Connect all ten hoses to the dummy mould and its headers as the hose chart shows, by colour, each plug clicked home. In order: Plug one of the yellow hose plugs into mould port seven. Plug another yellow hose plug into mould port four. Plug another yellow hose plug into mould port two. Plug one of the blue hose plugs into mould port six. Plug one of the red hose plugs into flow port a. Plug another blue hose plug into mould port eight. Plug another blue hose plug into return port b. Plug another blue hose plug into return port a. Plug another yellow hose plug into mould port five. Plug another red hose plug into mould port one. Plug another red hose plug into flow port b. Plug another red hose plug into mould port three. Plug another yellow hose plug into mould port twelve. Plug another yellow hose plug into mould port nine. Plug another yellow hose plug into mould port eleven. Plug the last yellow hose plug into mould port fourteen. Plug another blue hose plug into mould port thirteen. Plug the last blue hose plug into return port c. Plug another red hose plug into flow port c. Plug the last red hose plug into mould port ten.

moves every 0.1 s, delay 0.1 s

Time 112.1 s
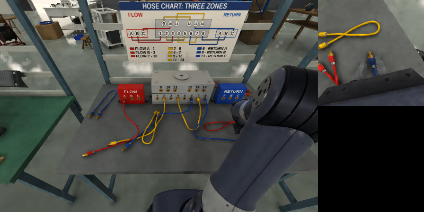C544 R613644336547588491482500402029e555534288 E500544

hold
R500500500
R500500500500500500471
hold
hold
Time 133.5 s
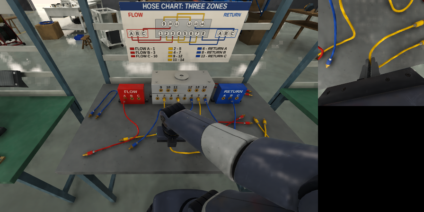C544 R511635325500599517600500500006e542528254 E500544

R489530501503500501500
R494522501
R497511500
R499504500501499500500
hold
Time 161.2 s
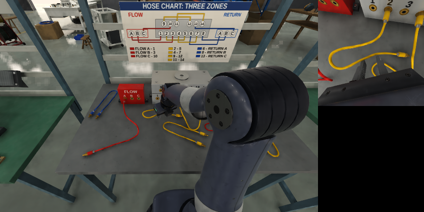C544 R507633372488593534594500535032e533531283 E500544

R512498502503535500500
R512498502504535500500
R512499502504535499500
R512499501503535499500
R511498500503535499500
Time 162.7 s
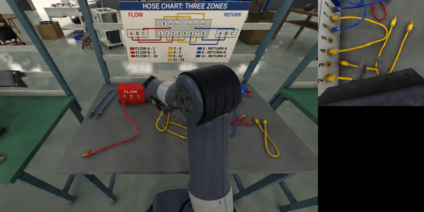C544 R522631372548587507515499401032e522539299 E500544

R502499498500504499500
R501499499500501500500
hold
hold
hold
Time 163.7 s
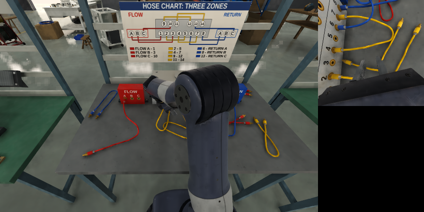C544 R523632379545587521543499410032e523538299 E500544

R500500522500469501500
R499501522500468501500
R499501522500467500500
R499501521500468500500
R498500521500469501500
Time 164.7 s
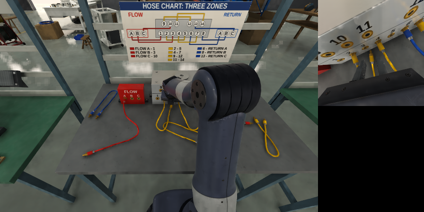C544 R521633399505587549600499490032e531537299 E500544

R500500506500488501500
R500500503
R500500500500498500500
R500499499
hold
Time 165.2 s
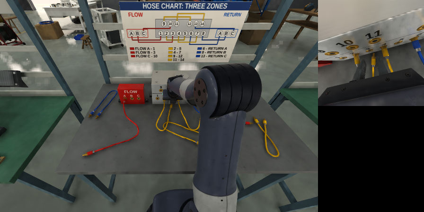C544 R520633401499587549600500501032e533538300 E500544

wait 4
R500500499
hold
hold
hold
R502508499500504500497
R503517499500508500500
R502522500501509500500
R502522499501506499500
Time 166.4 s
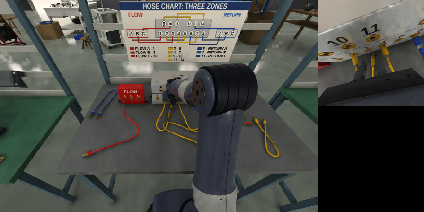C544 R521638401503587549600500494029e531539303 E500544

R501518499500503499500
R501512499
R501506499
hold
hold
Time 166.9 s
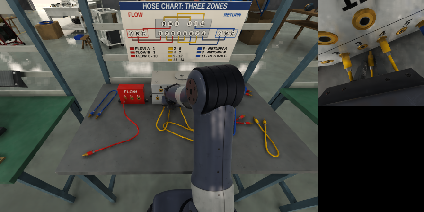C544 R521645401506587549599499489029e530541307 E500544

R500499500500500500471
hold
hold
R501500499
hold
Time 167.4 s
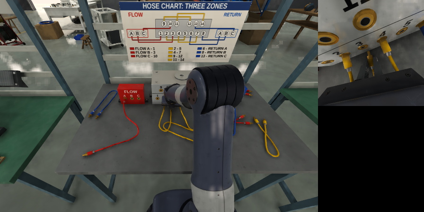C544 R521645401506587549599499489014e530541307 E500544

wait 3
R502488499
R504476497
R515465492500498501500
R527463486500497501500
R537470482500495501500
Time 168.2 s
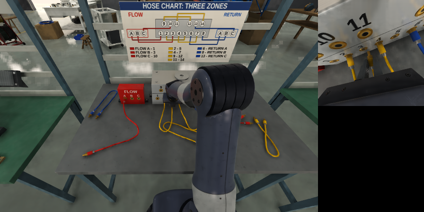C544 R526634399504587549600500491014e534536297 E500544

R540482483500495500500
R536498492500496500500
R527511503500497500500
R515517509500498500500
R505515509
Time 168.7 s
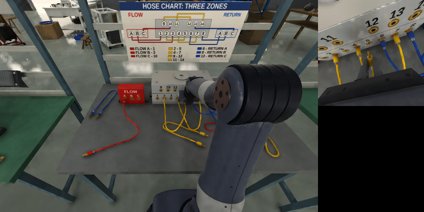C544 R543631395500587550600501498014e540535295 E500544

R501508506
hold
hold
hold
hold
R499499505500499500500
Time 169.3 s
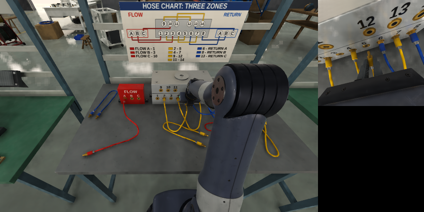C544 R544635398500587550600500499014e541536298 E500544

R499499510
R500499511
R500499509
R500499508
R500499507
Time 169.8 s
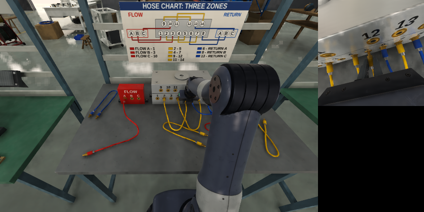C544 R543635403500587550600500500014e541538302 E500544

R500499505
hold
hold
hold
R501499505
R501499509
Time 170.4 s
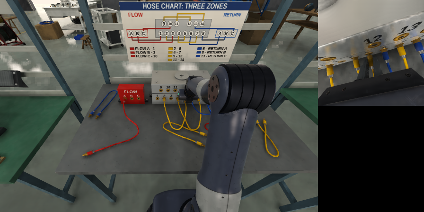C544 R543635404500587549600500500014e541539303 E500544

R500499512
R500499514
hold
hold
R501499505
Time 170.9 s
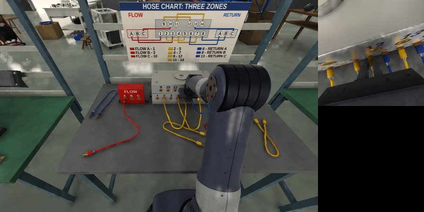C544 R543635406500588548600500500014e541540306 E500544

R501499501
R500499499
R500499498
hold
hold
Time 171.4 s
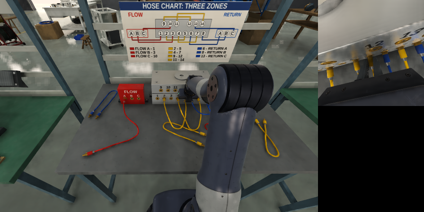C544 R543635405500587550600500500014e541539304 E500544

R500499498500500500511
hold
hold
R501499499
R500493497
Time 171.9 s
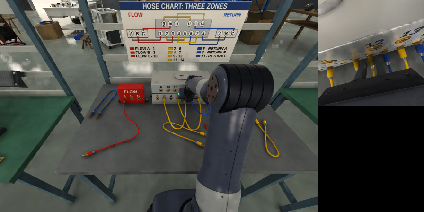C544 R543634405500587549600500500025e541539303 E500544

R498482493
R489475484499504500500
R474475473498509500500
R461482467497513500500
R455492465496516500500
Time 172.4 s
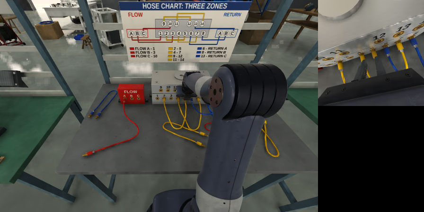C544 R535625397504588548600500491025e536534292 E500544

R452499464496517500500
R451501464496517501500
R450500464496517502500
R450500465496517502500
R450500465496517502500
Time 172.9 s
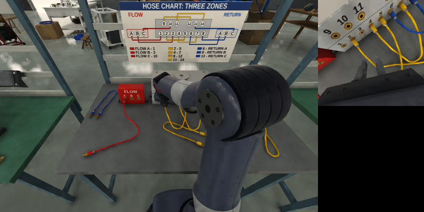C544 R508624378516591538592500461025e528532285 E500544

R449500464496517502500
R450500464496516503500
R449500465496516503500
R449501465496517503500
R449502465497517504500
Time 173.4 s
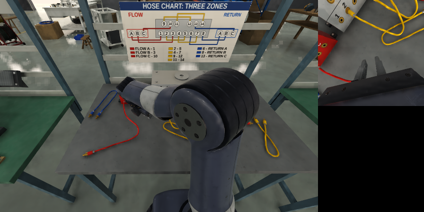C544 R480624359523594526576500435025e517534285 E500544

R449503464497517504500
R448505464497517504500
R449508465497516504500
R450512466497515504500
R456513470498514504500
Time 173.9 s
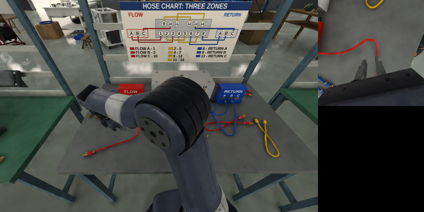C544 R453627340523596514552500415025e502540285 E500544

R462513474498513504500
R470511480498510503500
R478509485499507502500
R486506490499504502500
hold
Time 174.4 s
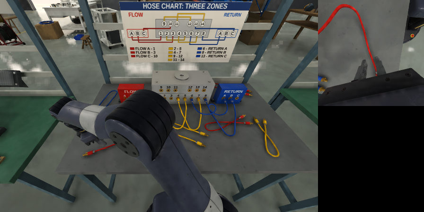C544 R435633328521598508535500406025e493545285 E500544

hold
hold
hold
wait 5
R502508501500496500496
R502518502500493500500
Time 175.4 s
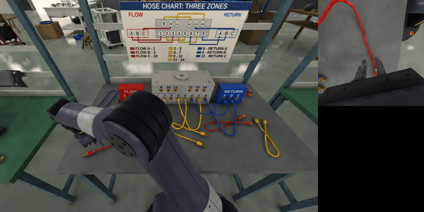C544 R435634328520598507535500407025e493545285 E500544

R501523502500493500500
R501524501500495501500
R501519500501497501500
R501513500
R500506500500500500500
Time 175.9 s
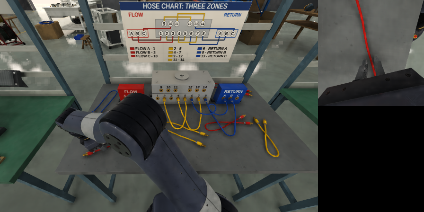C544 R435645329519598510544500410021e490547287 E500544

hold
hold
R501499499500500500478
hold
hold
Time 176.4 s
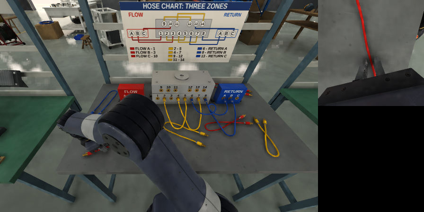C544 R435646329519598509544500410015e489548287 E500544

R501499500
hold
hold
hold
hold
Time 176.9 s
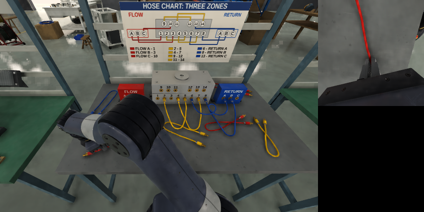C544 R435646329519598509544500410006e489548287 E500544

R500490494500494501500
R500481488500486501500
R500482480500477500500
R501488474499470500500
R506493474499466500500
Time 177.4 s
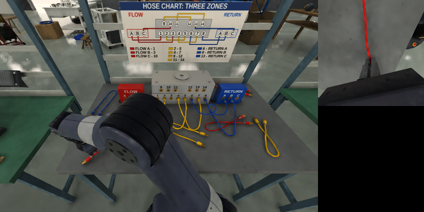C544 R435640321515598515570500429006e495542280 E500544

R511496478500466500500
R515498482500466500500
R519498485499466500500
R522498488499465500500
R524499489499465500500
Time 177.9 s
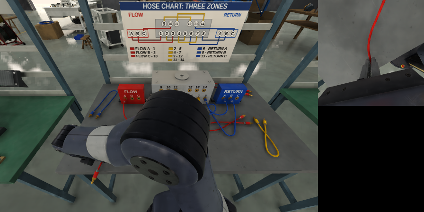C544 R443638311502598520599500486006e508534272 E500544

R525500492499466500500
R524500495500466500500
R523500500500465500500
R523500503499465500500
R523499507499465499500
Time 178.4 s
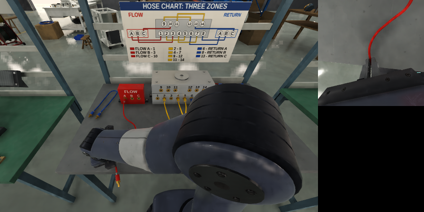C544 R455639310489598518587501549006e522530269 E500544

R522499511500465499500
R521499515500465500500
R520500517500465500500
R518500519500465500500
R516499522500465500500
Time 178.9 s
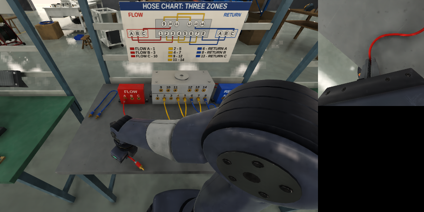C544 R466639318481598508540500592006e528529270 E500544

R513499526500465500500
R511499529500465500500
R508500532500464500500
R506500534500464500500
R504500537500465500500
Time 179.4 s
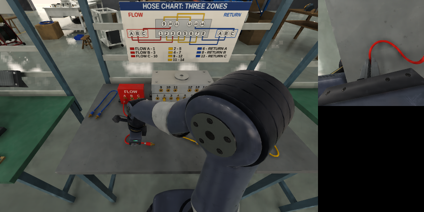C544 R471639334480598495476501597006e524532281 E500544

R504500540500465500500
R504502543500465500500
R503503544500467500500
R502506542500471501500
R501509537501476501500
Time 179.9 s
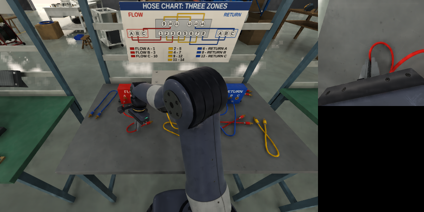C544 R473640357487598483425501566006e516541301 E500544

R501513526501484500500
R501514513501492500500
R501508505
R501502501500499500500
hold
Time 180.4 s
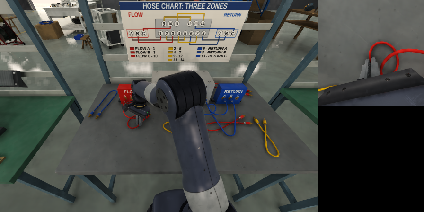C544 R473646365490598482415501553006e513547309 E500544

hold
hold
hold
R502486498501500501500
R504472497502500503500
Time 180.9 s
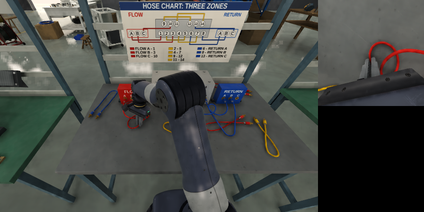C544 R473644364489598482415500553006e514546308 E500544

R507457495504499505500
R510449493506499507500
R512444490507500509500
R513443490507500509500
R513442490507500509500
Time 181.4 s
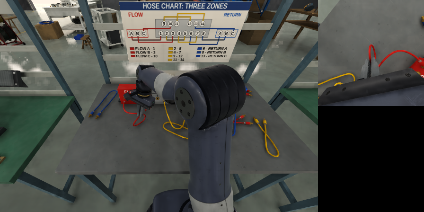C544 R478617361476597493416483551006e525534291 E500544

R512442490507500509500
R513443490507500508500
R513442491507500508500
R513443491507501507500
R513445490507501507500
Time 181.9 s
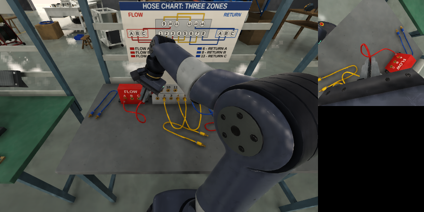C544 R484585356462592507420464548006e535529272 E500544

R512454488507501507500
R510469488506501506500
R502507492501501502500
R495541497497500498500
R490558500495499497500
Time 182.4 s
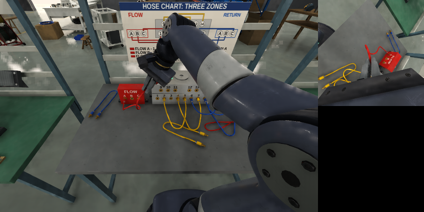C544 R487580352457589512423456547006e538528263 E500544

R490559500495499497500
R491559500494500495500
R490558501494501494500
R488557502492502492500
R487556503491503490500
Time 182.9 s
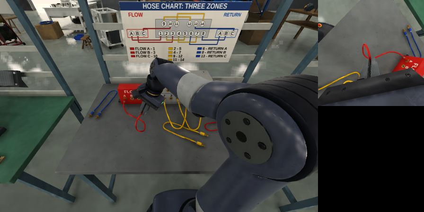C544 R481613352466594501420470552006e532530277 E500544

R486555504490505488500
R487551504489505487500
R488546504491505489500
R491539503493504492500
R496530501496502495500
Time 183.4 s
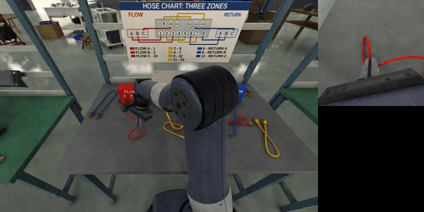C544 R474640354485598486421497562006e518539298 E500544

R498521500
R500510499
R501503499500500500500
hold
hold
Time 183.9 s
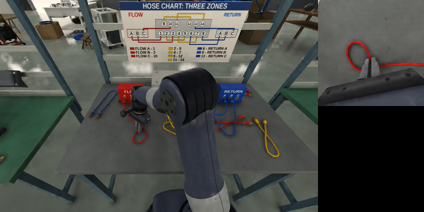C544 R473646354487598484422499562006e516541301 E500544

hold
R501499500500500500512
hold
hold
R501500499
R501493499500501500500
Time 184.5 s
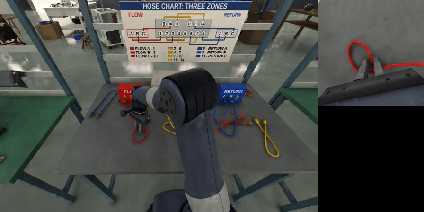C544 R473646354487598484422499562018e516541301 E500544

R501481500500503500500
R501473501499510501514
R502474502498522502500
R502481504498530502500
R501490505498533502500
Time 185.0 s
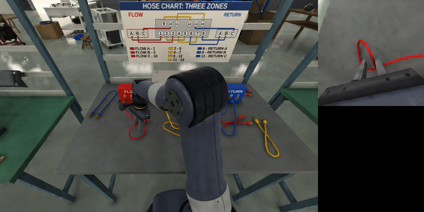C544 R473635355482597486438500578032e520538297 E500544

R501496505499534503500
R502498505499534504500
R503498505499533504500
R503499506500533503500
R503498506501533503500
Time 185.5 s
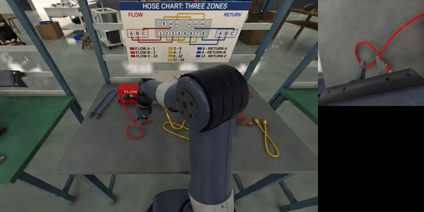C544 R474634358471596499496500600032e524535292 E500544

R503498506501534503500
R503498507501534503500
R504499507502534503500
R504499506502533503500
R505498506502533503500
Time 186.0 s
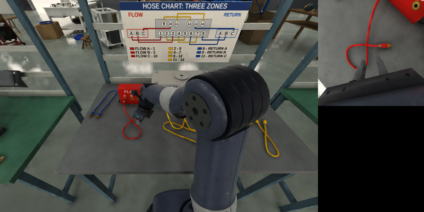C544 R475633362471594520557500582032e526533286 E500544

R506498507503534502500
R506498507503534502500
R506498506504535502500
R507498506504534501500
R507498506504534501500
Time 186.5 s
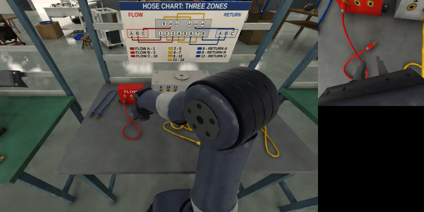C544 R478632366486591539594500533032e524532283 E500544

R508498506504535501500
R508498505504534500500
R508498504504533500500
R507498503503530499500
R506498502503526499500
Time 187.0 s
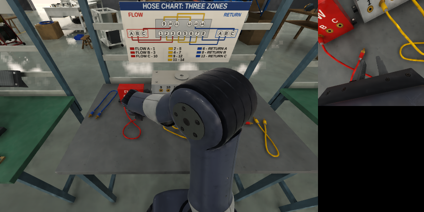C544 R482632369513588546596500473032e518534286 E500544

R505499502503521499500
R504499501502515500500
R503499500501509500500
R502499500500504500500
hold
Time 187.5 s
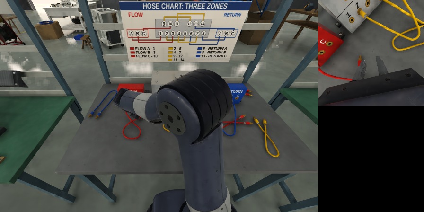C544 R483631369527587542584501446032e515536289 E500544

R501500499500500500500
hold
hold
hold
R494500505496502503500
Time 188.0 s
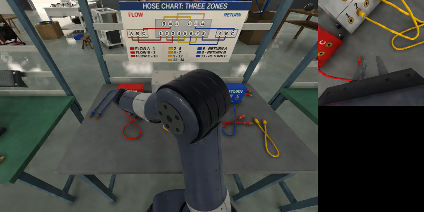C544 R483631369527587542584500445032e514536289 E500544

R488501510491505506500
R484501514488507508500
R482501515487507509500
R484501513489506509500
R488501509492504507500
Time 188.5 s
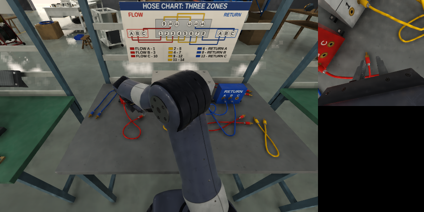C544 R475632376518596521577500436032e510543300 E500544

R495499504496502504500
R499499501
hold
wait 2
R501508499500501500500
R501517499
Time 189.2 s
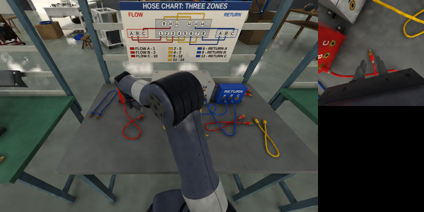C544 R473633377515597517576500435032e509544302 E500544

R501523500500501501500
R501523499
R501519499
R501512499
R501506499
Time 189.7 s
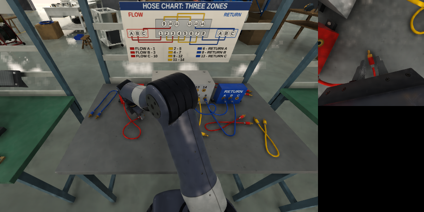C544 R473644377515597517575500434032e507547305 E500544

hold
hold
R501499500500500500468
hold
hold
